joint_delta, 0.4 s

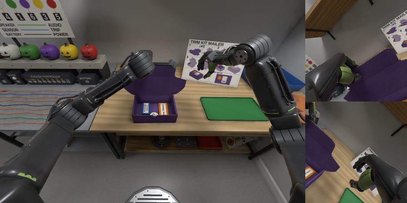R joints 58 40 -28 104 45 -85 23, 586 -236 274, 26 4 -97, 95 19 26, 36, tips 15 21 124, 24 72 125, 6 73 125, -10 40 67, -21 39 59. L joints 69 14 -57 99 9 -89 58, 615 23 277, 49 1 -87, -87 -2 -49, 1, tips 15 -36 125, 24 -54 127, 6 -52 126, -10 -40 66, -21 -39 60. Torso joints 403. Base. Head 0 46. Camera 104 -1 573, 69 1 -72, 1 -100 0

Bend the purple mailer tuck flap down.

R513482487487491490508499t500500500i500500500m500500500r500500500l501500500 L397562367617167562656499t503474488i496516493m499511492r500500496l501500497 B500500500 E500500
